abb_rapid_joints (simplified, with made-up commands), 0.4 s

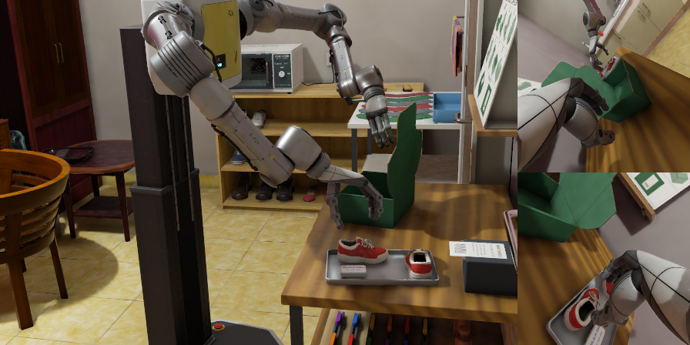R joints 62 68 -111 106 -21 -27 99, 594 -272 103, 23 -8 -97, 80 58 14, 67, tips 12 10 134, 25 93 135, 6 93 135, -11 93 131. L joints 43 77 -84 121 33 -6 3, 532 236 153, 38 -13 -92, -18 96 -21, 40, tips 14 -22 134, 25 -79 135, 6 -78 135, -12 -79 131. Torso joints 901. Base. Camera 1005 -1644 673, -41 86 -30, 91 42 -5
T_ROB_R: MoveAbsJ [62.0,68.3,-110.6,105.7,-21.0,-26.9,99.4], v10, fine, tool0;
T_ROB_R: g_MoveTo 66.9;
T_ROB_R: Set_thumb [11.9,9.6,133.7];
T_ROB_R: Set_index [24.6,92.7,135.3];
T_ROB_R: Set_middle [6.5,92.6,135.2];
T_ROB_R: Set_ring [-11.4,93.2,131.3];
T_ROB_L: MoveAbsJ [43.3,77.1,-83.8,121.2,32.9,-6.0,3.1], v10, fine, tool0;
T_ROB_L: g_MoveTo 40.1;
T_ROB_L: Set_thumb [13.9,-22.3,134.4];
T_ROB_L: Set_index [24.6,-78.8,135.2];
T_ROB_L: Set_middle [6.3,-78.4,135.5];
T_ROB_L: Set_ring [-11.6,-79.3,131.4];
Set_torso [900.8];
Set_base [0.0,0.0,0.0];

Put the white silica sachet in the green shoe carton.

T_ROB_R: MoveAbsJ [60.9,71.2,-109.4,98.8,-9.1,-19.7,103.4], v200, fine, tool0;
T_ROB_R: g_MoveTo 67.2;
T_ROB_R: Set_thumb [12.2,10.1,133.5];
T_ROB_R: Set_index [24.6,92.9,135.3];
T_ROB_R: Set_middle [6.5,92.8,135.3];
T_ROB_R: Set_ring [-11.3,93.3,131.3];
T_ROB_L: g_MoveTo 40.2;
T_ROB_L: Set_thumb [13.9,-22.4,134.4];
T_ROB_L: Set_index [24.3,-79.0,135.4];
T_ROB_L: Set_middle [6.3,-78.0,135.6];
T_ROB_L: Set_ring [-11.6,-78.6,131.4];
Set_base [0.1,-0.1,0.0];
